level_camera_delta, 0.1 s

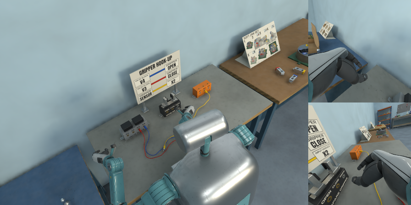R 54 1166 1034, -42 59 69, 85 0 52, 16, tips 15 25 124, 15 68 125, 7 44 74. L -456 1072 679, -11 57 81, 99 0 13, 15, tips 15 -26 124, 15 -68 125, 6 -43 74. Base. Camera 1301, -10 72 69, 99 14 0

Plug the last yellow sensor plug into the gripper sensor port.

R497502497500494499499t500499500i501500500m500500500 L500500500500500500501t501500500i500501500m500500500 B500500500
